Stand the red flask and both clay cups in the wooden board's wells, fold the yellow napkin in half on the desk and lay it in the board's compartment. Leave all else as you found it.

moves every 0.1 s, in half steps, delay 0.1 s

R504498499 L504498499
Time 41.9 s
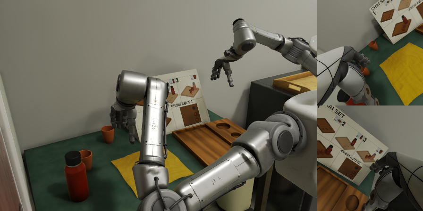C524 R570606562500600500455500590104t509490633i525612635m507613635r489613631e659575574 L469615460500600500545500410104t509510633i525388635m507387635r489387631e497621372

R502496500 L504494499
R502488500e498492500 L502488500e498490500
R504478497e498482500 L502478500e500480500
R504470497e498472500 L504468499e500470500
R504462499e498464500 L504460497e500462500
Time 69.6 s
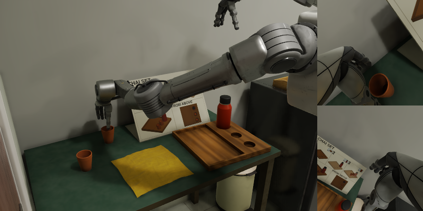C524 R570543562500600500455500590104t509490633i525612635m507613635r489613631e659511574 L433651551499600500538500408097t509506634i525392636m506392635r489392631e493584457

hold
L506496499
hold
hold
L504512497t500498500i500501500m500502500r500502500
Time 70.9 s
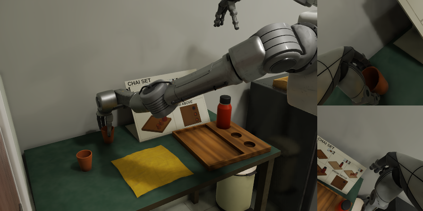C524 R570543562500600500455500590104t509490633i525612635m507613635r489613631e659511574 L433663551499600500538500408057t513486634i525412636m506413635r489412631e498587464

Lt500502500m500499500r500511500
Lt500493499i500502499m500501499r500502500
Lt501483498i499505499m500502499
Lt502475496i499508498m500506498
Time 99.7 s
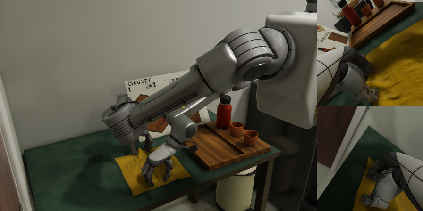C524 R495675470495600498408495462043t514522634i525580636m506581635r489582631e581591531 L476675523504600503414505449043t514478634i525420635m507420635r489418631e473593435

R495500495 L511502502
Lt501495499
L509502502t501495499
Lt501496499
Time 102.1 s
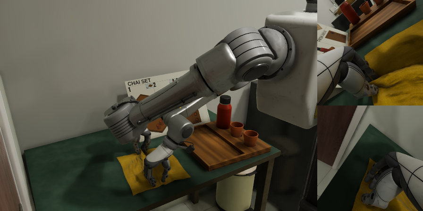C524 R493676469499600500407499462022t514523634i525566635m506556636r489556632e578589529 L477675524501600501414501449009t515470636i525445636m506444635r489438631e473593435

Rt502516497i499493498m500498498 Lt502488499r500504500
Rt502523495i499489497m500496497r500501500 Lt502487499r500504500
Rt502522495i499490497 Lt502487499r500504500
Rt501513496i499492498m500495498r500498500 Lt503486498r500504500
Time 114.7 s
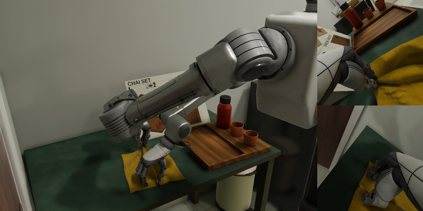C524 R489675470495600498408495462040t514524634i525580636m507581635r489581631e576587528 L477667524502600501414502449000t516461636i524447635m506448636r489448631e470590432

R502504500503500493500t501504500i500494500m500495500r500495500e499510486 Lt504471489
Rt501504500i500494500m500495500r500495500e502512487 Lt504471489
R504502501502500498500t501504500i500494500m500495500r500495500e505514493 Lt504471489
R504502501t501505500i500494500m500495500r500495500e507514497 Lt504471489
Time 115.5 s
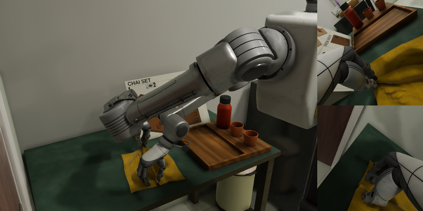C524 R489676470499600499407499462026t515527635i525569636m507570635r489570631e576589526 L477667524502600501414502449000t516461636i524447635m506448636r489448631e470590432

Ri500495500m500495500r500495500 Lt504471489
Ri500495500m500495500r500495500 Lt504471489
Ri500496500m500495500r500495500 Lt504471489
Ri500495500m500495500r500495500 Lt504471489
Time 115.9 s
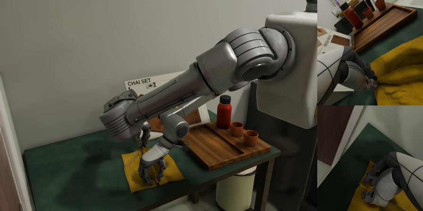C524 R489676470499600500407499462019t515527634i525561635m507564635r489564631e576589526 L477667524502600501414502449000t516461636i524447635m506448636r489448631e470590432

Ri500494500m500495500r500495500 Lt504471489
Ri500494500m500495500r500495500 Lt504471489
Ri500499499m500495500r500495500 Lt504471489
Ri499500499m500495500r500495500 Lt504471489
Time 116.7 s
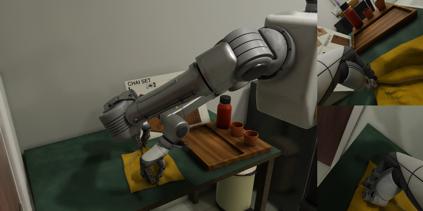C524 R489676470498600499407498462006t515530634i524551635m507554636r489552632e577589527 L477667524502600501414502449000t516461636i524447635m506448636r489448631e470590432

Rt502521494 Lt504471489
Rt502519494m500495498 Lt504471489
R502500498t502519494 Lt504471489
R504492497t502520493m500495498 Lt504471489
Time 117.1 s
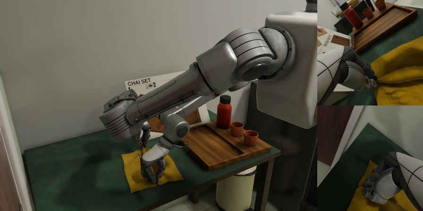C524 R489676471499600499407499462000t516535634i524548634m506551634r489551631e577589527 L477667524502600501414502449000t516461636i524447635m506448636r489448631e470590432

R504484497t502520494 Lt504471489
R504478499t502520493 Lt504471489
R504474499t502520493 Lt504471489
R504474501t502520493m499495498 Lt504471489
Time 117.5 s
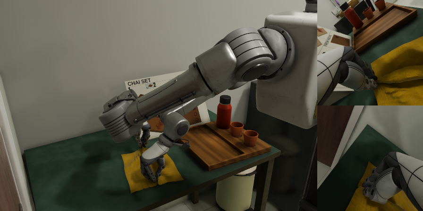C524 R489673470499600499407498462000t516536634i524549634m506550634r489551631e576588528 L477667524502600501414502449000t516461636i524447635m506448636r489448631e470590432

R504476499t502520493 Lt504471489
R502478500t502520494 Lt504471489
R504480497t502520493 Lt504471489
R504486499t502520493 Lt504471489
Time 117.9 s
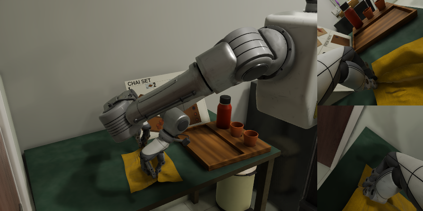C524 R489668471498600499407498462000t516537634i524549634m506549635r489551631e576585530 L477667524502600501414502449000t516461636i524447635m506448636r489448631e470590432

Rt502520493 Lt504471489
Rt502520493 Lt504471489
Rt502520493 Lt504471489
R504496499t502520493 L502494500t504471489
R504480497502500498500t502520493 L502480500498500502500t504471489
R504458497t502520493 L502460500t504471489
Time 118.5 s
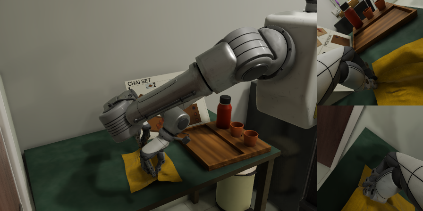C524 R489667471499600499407498462000t516537634i524549634m506549635r489551631e576584531 L477667524502600501414502449000t516461636i524447635m506448636r489448631e470590432

R506436497t502520493 L502438498498500502500t504471489
R510422498t502520493 L501422496500502502500t504471489
R511416496t502520493 L499414494t504471489
R515418495500498498500t502520493e497460525 L498418492500504500500t504471489
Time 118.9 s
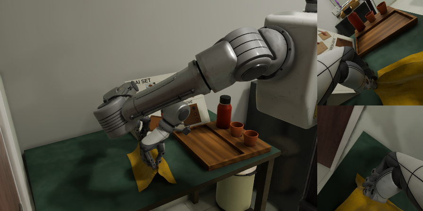C524 R490656470499600500407499462000t516537634i524549634m506549635r489551631e574577535 L477656523500600500414500449000t516461636i524447635m506448636r489448631e467585430

R523434491t502520493e502470522 L495434487498506498500t504471489
R529452492500498500500t502520493e506478521 L494454481498508498500t504471489
R533476493500498500500t502520493e509492517 L494476479500508500500t504471489
R536496497500496500500t502520493e513502516 L501496484500508500500t504471489
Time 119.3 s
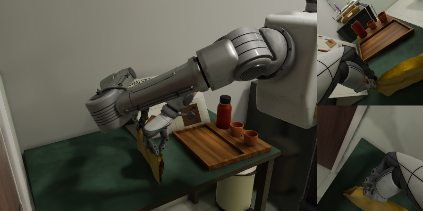C524 R494642469500600500408500461000t516537634i524549634m506549635r489551631e575570540 L475642521500600500412500452000t516461636i524447635m506448636r489448631e463578427

R540518504t502520493 L515516495t504471489
R543534512t502520493 L530532508t504471489
R549544519t502520493 L542544516500502500500t504471489
R549546521t502520493 L547548521t504471489
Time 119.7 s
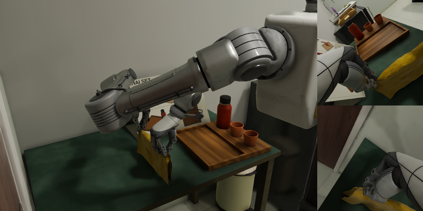C524 R501645470499600500408500460000t516537634i524549634m506550635r489551631e579572544 L478645519500600500410500455000t516461636i524447635m506448636r489448631e464580426

R549546521500500498500t502520493 L549546521t504471489
R549546519t502520493 L549544521t504471489e520526529
R547546519t502520493 L547544521t504471489
R549548521t502520493 L547546521t504471489
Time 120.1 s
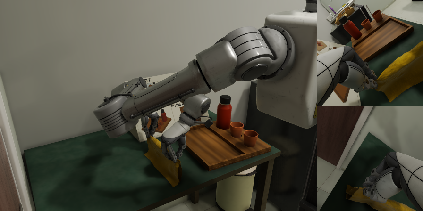C524 R511655474500600500408500460000t516537634i524549634m506550635r489551631e587577549 L487655524500600500410500456000t516461636i524447635m506448636r489448631e468586431

R547546521t502520493 L547546521t504471489
R547546521t502520493 L547544521t504471489
R544542518t502520493 L545540520t504471489
R542538518t502520493e539526511 L542538516t504471489
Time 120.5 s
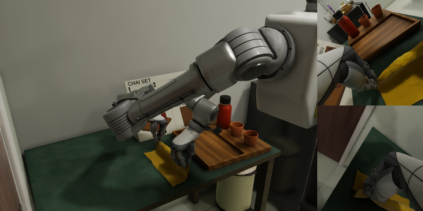C524 R520665479500600500408500460000t516537634i524549634m506550635r489551631e595583552 L496665529500600500410500456000t516461636i524447635m506448636r489448631e473592437

R538532515t502520493e534524510 L535532513t504471489
R531526514t502520493e528516509 L531524514t504471489
R524520510t502520493e520508506 L525520511t504471489
R520516508t502520493e515506505 L520516508t504471489
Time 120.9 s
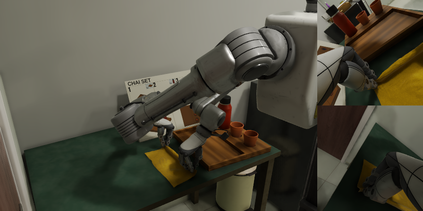C524 R528672483500600500408500460000t516537634i524549634m506550635r489551631e602588554 L504672532500600500410500456000t516461636i524447635m506448636r489448631e477597441

R515508503t502520493e509502504 L513508504t504471489
Rt502520493e502500502 L506500501t504471489
Rt502520493 Lt504471489
Rt502520493 L502498500t504471489
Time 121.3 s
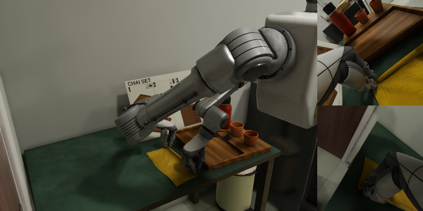C524 R530674484500600500409500460000t516537634i524549634m506550635r489551631e605589555 L506675533500600500410500456000t516461636i524447635m506448636r489448631e479598442

Rt502520493 Lt504471489
Rt502520493 Lt504471489
Rt502520493 Lt504471489
Rt502520493 L502496502t504471489
Rt502520493 Lt504471489
Rt502520493 Lt504471489
Rt502520493 Lt504471489
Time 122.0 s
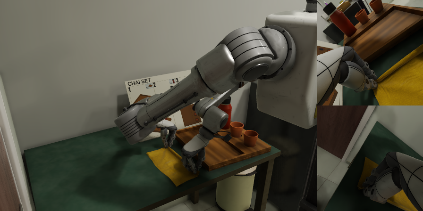C524 R530674484500600500408500460000t516537634i524549634m506550635r489551631e605589555 L506674533500600500410500456000t516461636i524447635m506448636r489448631e479598442

Rt502520493 Lt504471489
Rt501517494i498494497m500498498r500502500 Lt503475491i498509496m500504497r499498501
Rt500506497i501510502m501510500r499512501 Lt501490496i501497500m501493500r499488501
Rt498492500i501521502m501517501r500522500 L502496500t499508498i501484501m500483500r500482501
Rt498486501i500524501m501521501r500523500 Lt498516499i500483500m500479500r500481500
R502488500t497484502i500519500m500514500r500515499 L504490499t497520499i500479499m500483499r500489499
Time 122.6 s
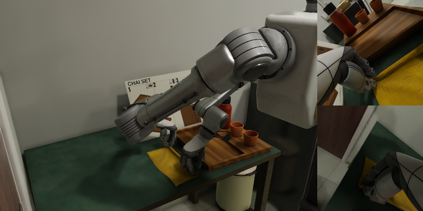C524 R530674484500600500408500460009t516536633i525562636m506562635r488566632e605589555 L506674534500600500410500456007t517461634i525439636m507437636r488435632e479598442

R502474500t499492501m500512500 L504476499t498511499i500488499m500490499r500491499
R502466500 L502464500t500503500i500494500m500496500
R502466500m500504500 L502464500
R502474500 L504474497
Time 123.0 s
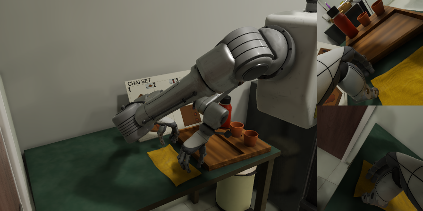C524 R530670484500600500408500460036t514525634i525576635m507576635r488577631e604587556 L506669534500600500410500456037t514476634i525423635m507423635r489424631e478597441

R502486500 L502486498
hold
hold
hold
R509508502500500502500 L509508496
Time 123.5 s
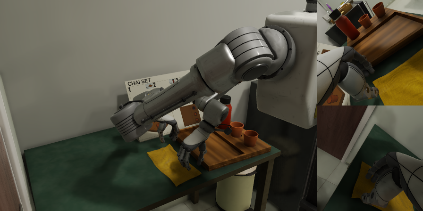C524 R530667484500600500408500460036t514525634i525576635m506576635r488577631e604585557 L506667533500600500410500456036t514475635i525423636m507423635r489423631e476596441

R513516504 L515516493502500498500
R517522505 L516522489
R515524505 L514522489502500498500
R513524504 L513522491
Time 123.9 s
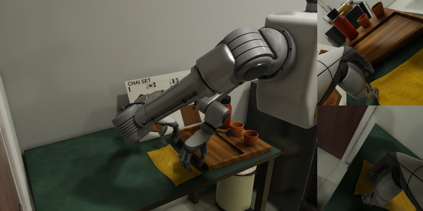C524 R532670484500600500408500460036t514525634i525577635m506576635r488577631e606587557 L508670532501600501410501456036t514475635i525423636m507423635r489423631e478597440

R509520502 L509520496
R504516501 L506516497
R502512502500500502500 L504512497
R502506500 L502506500
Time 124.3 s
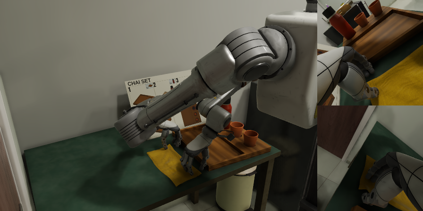C524 R533675485500600500408500460036t514525634i525577635m506576635r488577631e608589556 L510675531502600501410502456036t514475635i525423636m507423635r489423631e479600439

hold
Ri499500500
hold
Rt501503500i500498500m500499500r500499500 Lt501496500i500502500m500502500r500501500
R500500498t501506500i500495500m500495500r500496500 L500500498t501493500i500505500m500505500r500505500
R497500496 L497500496500500498500i500505500m500505500
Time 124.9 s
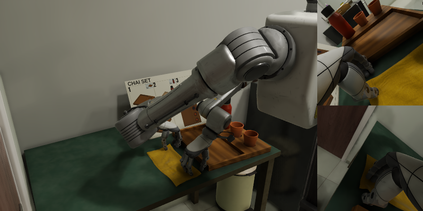C524 R533676485499600500408499460036t514524634i525576635m506576635r488577631e608589556 L510675531502600501410502456036t514475635i525423636m507423635r489423631e480600440

R495502497t501506500i500495500m500495500r500496500 L495500497t501493500i500506500m500505500r500505500
R495502497t501506500i500495500m500495500r500496500 L495502495t501494500i500506500m500505500r500505500
R495502497t501507499i500495500m500495500r500496500 L497502494t501494500i500506500m500505500
R495502495t502509499i500494500m500495500r500496500 L497502494t501494500i500506500m500505500r500505500
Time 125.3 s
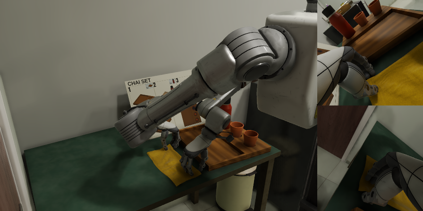C524 R532675485499600500408499460028t514526635i525571636m506570635r488572631e607589556 L508675531502600501410502456023t515469635i525430636m507430635r489429631e479600439

R493502495t502510499i500494500m500495500r500496500 L495502495t501494500i500506500m500505500r500505500
R495502497i500494500m500495500r500496500 L495502495t501493500i500506500m500506500
R495500497t501505500i500495500m500495500r500496500 L497502494t501494500i500506500m500506500r500505500
R495500497t501505500i500495500m500495500r500496500 L497502494t501493500i500506500m500506500r500505500
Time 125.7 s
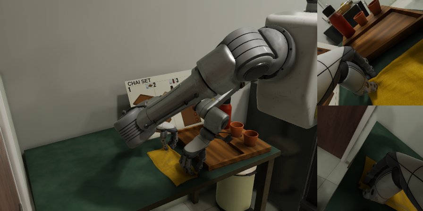C524 R531676484499600500408499460013t516534635i525563636m506564635r488567631e606589555 L507675530502600501410502456010t516463635i525437636m507436636r489435631e479600439

R495502497t501505500i500494500m500495500r500496500 L497502494t501493499i500507499m500506499r500505500
R497500496t501505500i500495500m500495500r500495500 L497502494t501493499i500507499m500506499r500505500
Rt501507500i500494500m500495500r500495500 Lt501492499i500507498m500506499r500505500
R500502498t501508499i500494499m500495500r500495500 Lt501497499m500506499r500505500
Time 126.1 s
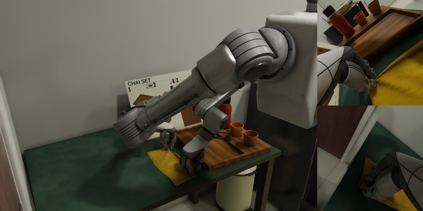C524 R530675484499600500408499460004t516537635i525557636m506558635r489562631e605589554 L506675530502600501410503456000t517458635i525443636m507442636r489441631e479599438

Rt502509499m500494500r500495500 Li499503499m500506500r500505500
Rt502510499r500495500 Lt501489497i497507498m499503498r500504500
Rt501507498i499497499m500499499r500495500 Lt502481494i497511496m499504497r500503500
Rt502516495i498492497m500496498r500496500 Lt503475491i496514495m499505496
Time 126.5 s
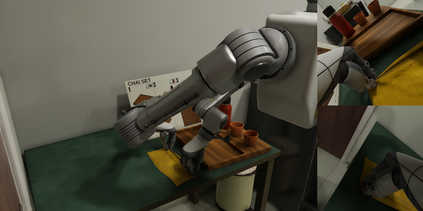C524 R530675484499600500408499460000t516539636i526554636m507553636r488555631e604589554 L506675529502600501410503456000t517458635i526444636m507445637r489447631e479599438

Rt503524491i497488495m499493496 Lt503475490i496515494
R500498498t504529489i496486494m499492496 L500498498t503476490
R502490498t503528490 L500490498t503476491
R502482498t503526490 L500480498t503476491m500506497
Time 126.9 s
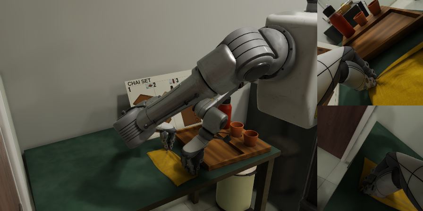C524 R529675484499600500408499460000t517541635i527553636m506551635r489552631e604589554 L506675529503600501410503456000t517456635i525443637m506445635r489449631e478599438

R502478500t503525491 L502476500t503477491
R502476500t503525490 L504474499t503477491
R504476499t503525490 L504476499t503477491
R504476497t503525490 L502476500t503477491
